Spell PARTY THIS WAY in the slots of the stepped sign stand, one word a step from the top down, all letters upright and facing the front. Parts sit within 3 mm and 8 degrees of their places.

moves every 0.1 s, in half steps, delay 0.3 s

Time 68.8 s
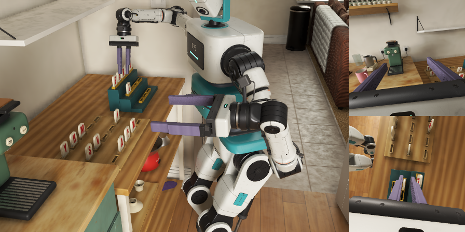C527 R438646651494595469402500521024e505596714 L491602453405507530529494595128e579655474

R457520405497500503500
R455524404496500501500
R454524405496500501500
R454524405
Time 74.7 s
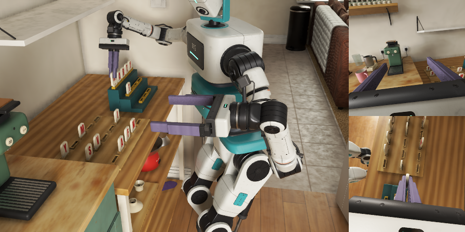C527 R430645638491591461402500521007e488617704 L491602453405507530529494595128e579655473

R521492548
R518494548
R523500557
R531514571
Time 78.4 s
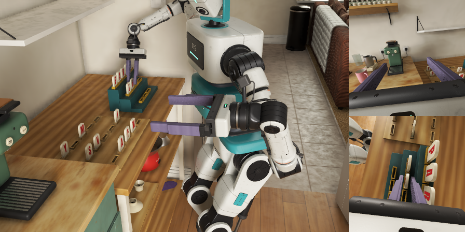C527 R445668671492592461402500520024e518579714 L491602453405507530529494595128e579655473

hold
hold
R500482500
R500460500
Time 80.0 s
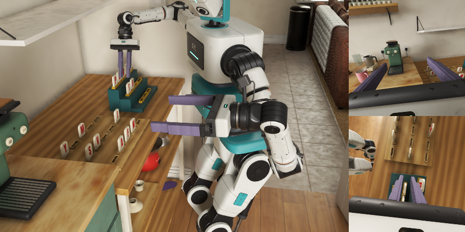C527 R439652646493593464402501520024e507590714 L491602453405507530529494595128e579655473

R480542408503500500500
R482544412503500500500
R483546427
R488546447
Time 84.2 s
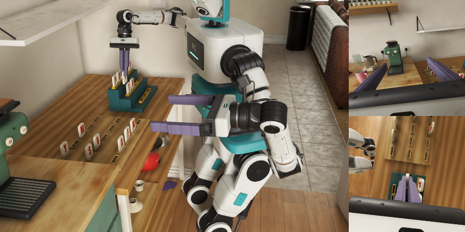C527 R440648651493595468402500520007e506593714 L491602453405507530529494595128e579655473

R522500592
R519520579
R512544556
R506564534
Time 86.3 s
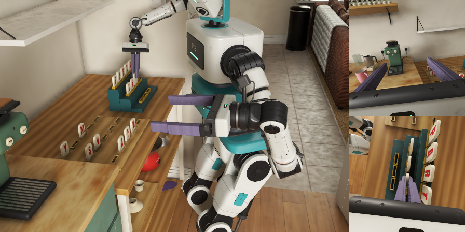C527 R448665685493595468402500521007e523577714 L491602453405507530529494595128e579655473

R500510500
hold
hold
R500502500500500500517
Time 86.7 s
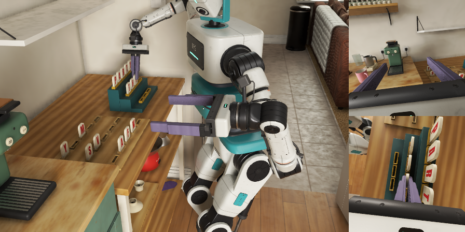C527 R448668685493595469402500521007e522578714 L491602453405507530529494595128e579655473

hold
hold
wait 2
R500500500
hold
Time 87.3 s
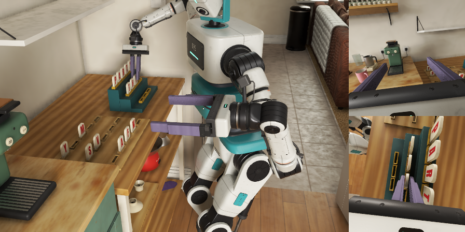C527 R448668685493595469402500521024e522578714 L491602453405507530529494595128e579655473

hold
hold
hold
hold
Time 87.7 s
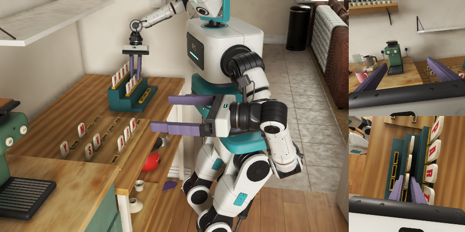C527 R448668685493595469402500521024e522578714 L491602453405507530529494595128e579655473

hold
hold
hold
hold
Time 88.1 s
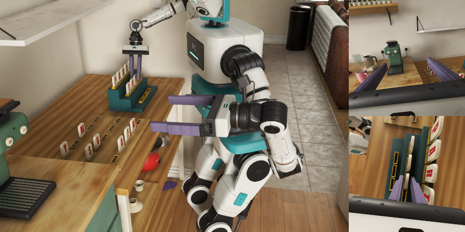C527 R448668685493595469402500521024e522578714 L491602453405507530529494595128e579655473

R500480500
R500458500
R500432497
R499416490
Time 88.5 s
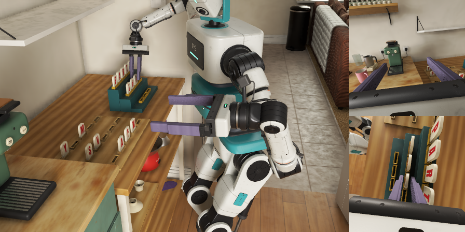C527 R448668685493595469402500521024e522578714 L491602453405507530529494595128e579655473

R493420474
R489436454
R485460428
R480480408497500500500e461528507
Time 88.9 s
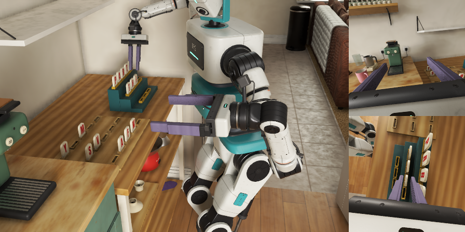C527 R447652684493595469402499521024e525574713 L491602453405507530529494595128e579655473

R478498399
R478510399
R479516401
R480516408497500500500
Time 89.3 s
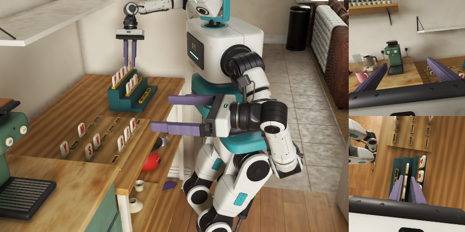C527 R444644667493595468402500521024e521577713 L491602453405507530529494595128e579655473

R479516409496500501500e408650474
R478516402e407640454
R477514395e405602437
R477516395497500500500e414576429
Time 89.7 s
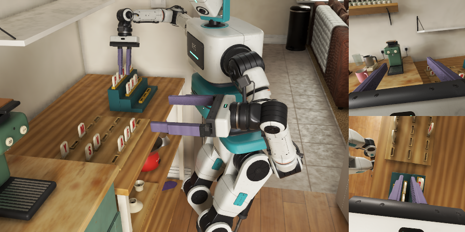C527 R439648646493594467402500521024e505595714 L491602453405507530529494595128e579655474

R477518395e424556428
R478518397496500501500e433544426
R478516397e440536425
R480518398
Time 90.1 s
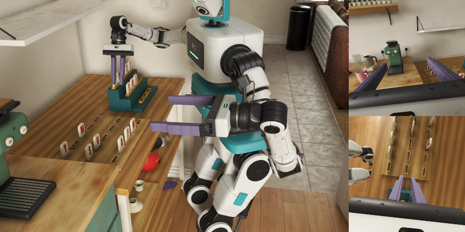C527 R434651624493594466402500521024e484620701 L491602453405507530529494595128e579655474

R480518398
R478518397496500501500
R477516398
R478516399497500503500
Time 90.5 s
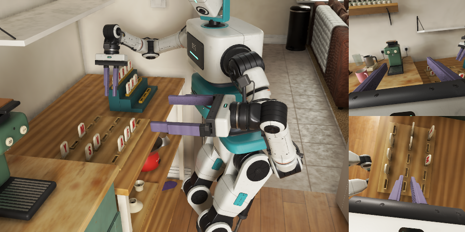C527 R430655601493593465402500521024e470628684 L491602453405507530529494595128e579655474

R480516398
R478518397496500501500
R477518398
R477518401
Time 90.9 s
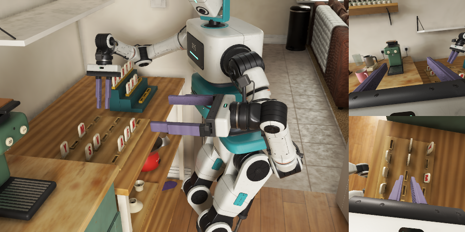C527 R425659579492593463402500521024e461631665 L491602453405507530529494595128e579655474

R477520401
R477526401
R480532414e504502422
R484536434
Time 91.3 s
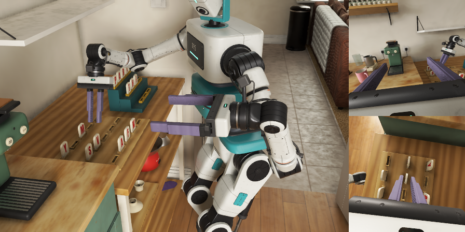C527 R420663556493592462402501521024e456630646 L491602453405507530529494595128e579655474

R491532460
R494522484
R497514497
hold
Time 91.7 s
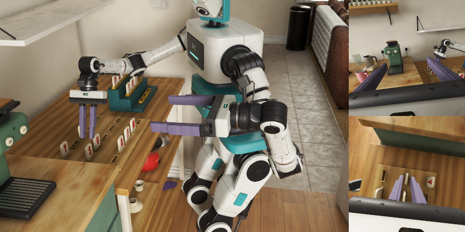C527 R416670539493592462402501521024e456629629 L491602453405507530529494595128e579655473

R498500501498500501500
hold
R500500500
R500510500
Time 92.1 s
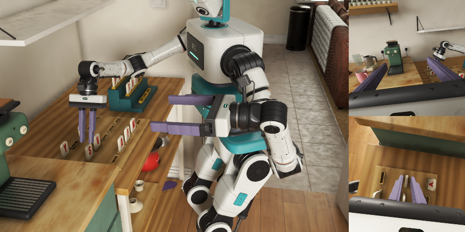C527 R416672538492592462402500521024e457630627 L491602453405507530529494595128e579655473

R500520500
R498532501
R498538501
R501536502
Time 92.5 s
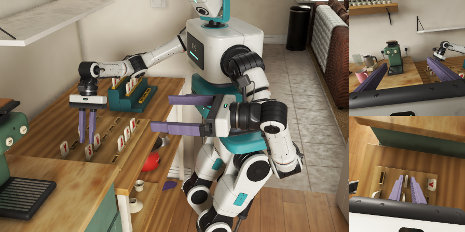C527 R416673538492592461402500521024e457631628 L491602453405507530529494595128e579655473

R501530502
R500518500
hold
hold
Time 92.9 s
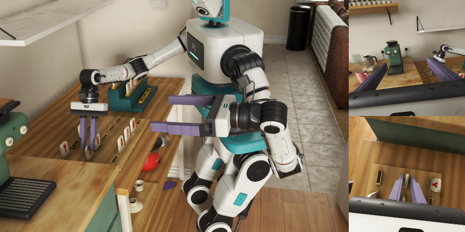C527 R416681538492592461402500521024e458634628 L491602453405507530529494595128e579655473

R500500500499500498476
hold
R500500500500500500500
hold
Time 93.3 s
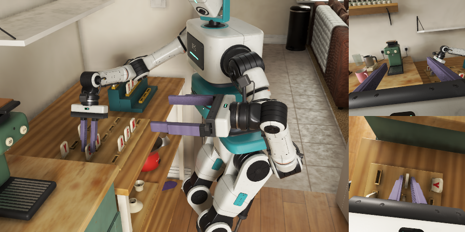C527 R416682538492592461402500521024e459634628 L491602453405507530529494595128e579655473

hold
hold
hold
hold
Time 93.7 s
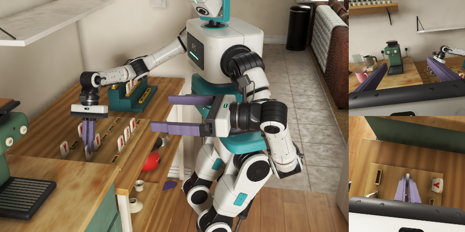C527 R416682538492592461402500521007e459635628 L491602453405507530529494595128e579655473

R500480500
R500456503
R501430510
R504416520
R510418545
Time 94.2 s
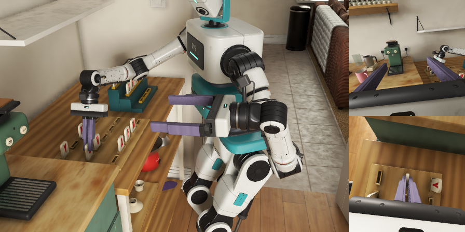C527 R416679538492592461402500521007e458634628 L491602453405507530529494595128e579655473

R515430569e492490555
R518448588e500502569
R521466596
R523480602
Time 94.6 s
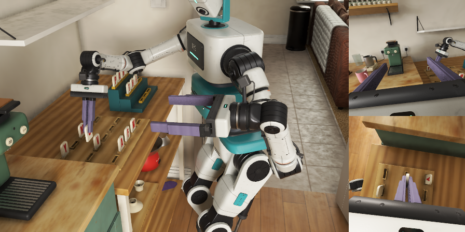C527 R417662545491592461402500521007e455628633 L491602453405507530529494595128e579655473

R523486605
R521488606
R521488606
R523490605
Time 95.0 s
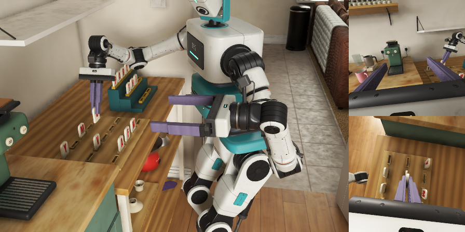C527 R422655567491591461402500521007e456629650 L491602453405507530529494595128e579655474

R524490606
R524488606e547494587
R523488605e551488583
R523490605e558482582
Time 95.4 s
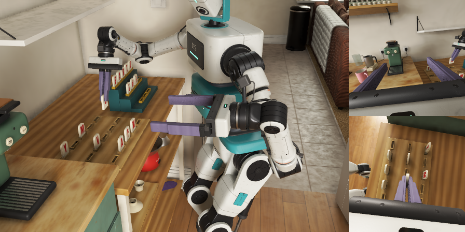C527 R427652590491591461402500521007e462629670 L491602453405507530529494595128e579655474

R523488605
R521488606
R521488606
R523488605
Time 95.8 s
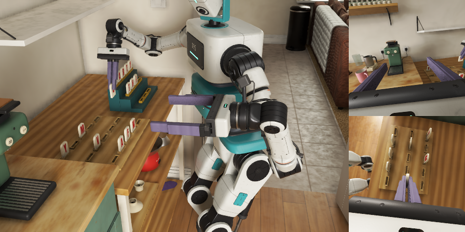C527 R432649613491591461402500521007e474626689 L491602453405507530529494595128e579655474

R523490602
R519490585
R514490565e578340525
R512490559
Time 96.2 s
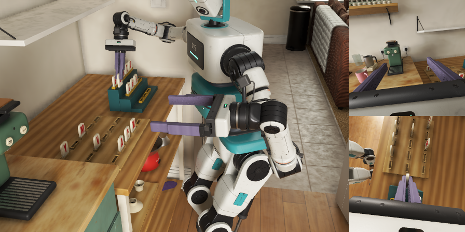C527 R437646636492592461402500521007e492615707 L491602453405507530529494595128e579655474

R512490572
R517488592
R522488603
R524486606
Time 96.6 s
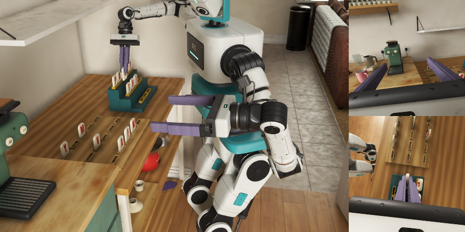C527 R440644651492592461402500520007e510585714 L491602453405507530529494595128e579655474

R524490604
R523494605
R522506601
R520522592
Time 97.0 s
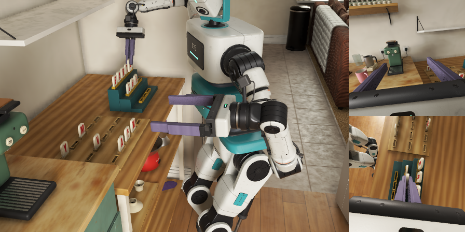C527 R445641673491591460402500521007e523574712 L491602453405507530529494595128e579655474

R517542573
R510562550
R505574527
R502576509
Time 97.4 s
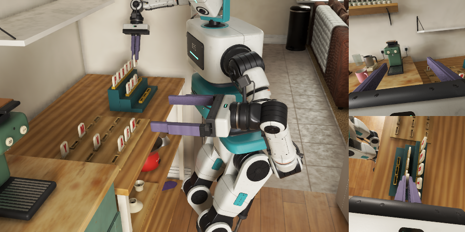C527 R449644694492591460402500521007e529572712 L491602453405507530529494595128e579655474

R500562500501500502500
R500538500
R500516500
hold
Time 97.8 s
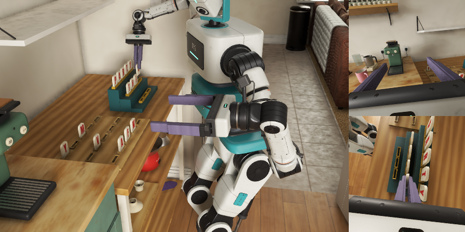C527 R450660699492592461402500520007e527576713 L491602453405507530529494595128e579655473

R500502500
hold
R500500500
R502500499
R502504499
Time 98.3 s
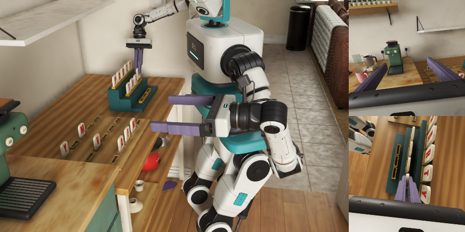C527 R450663699492592461402500520007e526577714 L491602453405507530529494595128e579655473

R502508499
R500510500499500498500
R500512500
R500512500
R500510500
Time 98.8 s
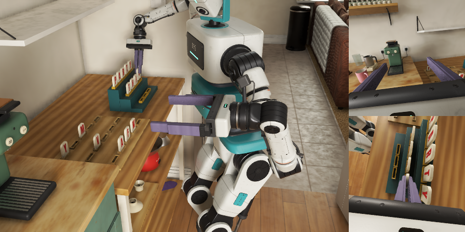C527 R451664699491592461402500520007e526577714 L491602453405507530529494595128e579655474

R500512500
R500512500
hold
hold
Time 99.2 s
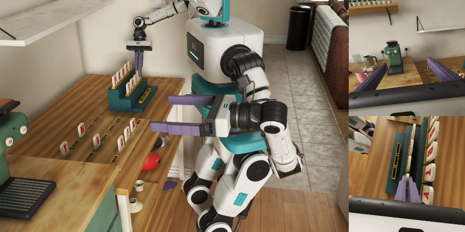C527 R451667699492592461402500520007e525578714 L491602453405507530529494595128e579655474

R500502500500500500517
hold
hold
hold
hold
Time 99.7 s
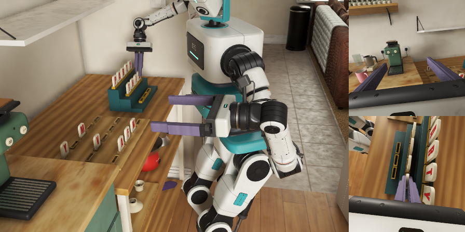C527 R451668699492592461402500520007e525578714 L491602453405507530529494595128e579655474

hold
hold
hold
hold
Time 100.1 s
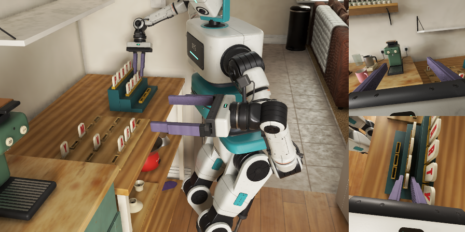C527 R451668699492592461402500520024e525578714 L491602453405507530529494595128e579655474

hold
R500482500
R500460500
R499434496
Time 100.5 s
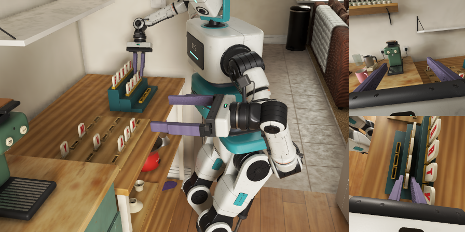C527 R451668699492592461402500520024e525578714 L491602453405507530529494595128e579655474

R499416490
R502420475502500499500
R501436456
R500460431
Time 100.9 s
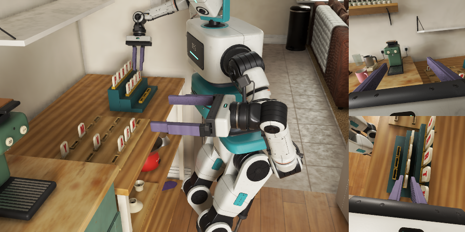C527 R450658698492592461402500521024e527576713 L491602453405507530529494595128e579655474

R502480411500500500500
R501498401503500500500
R501510398
R501518398500500500500
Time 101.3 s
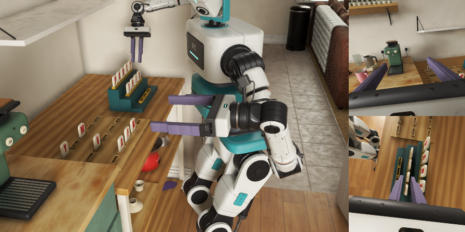C527 R451646687492592462402500521024e530571712 L491602453405507530529494595128e579655474

R501520401502500499500
R502522400
R501522398502500499500
R501520398503500500500
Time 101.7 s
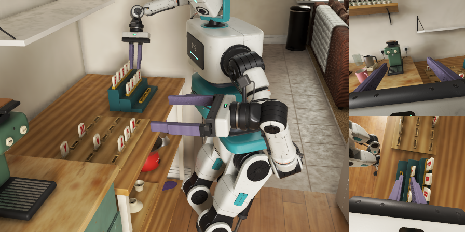C527 R451648664493593464402500521024e527570711 L491602453405507530529494595128e579655474

R501518404
R500514428500500500500
R502510453e452602503
R501506467e457640493
